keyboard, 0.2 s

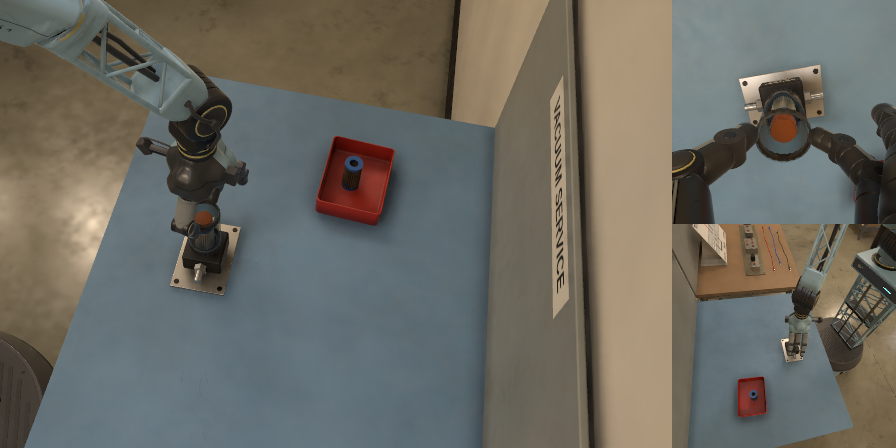R -118 1103 722, 0 100 0, 36 0 93, 51, tips 0 -39 175, 30 95 176, 0 36 177, -30 94 176. Camera 2078, 8 84 54, 99 -10 0

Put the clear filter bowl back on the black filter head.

> e23 x15
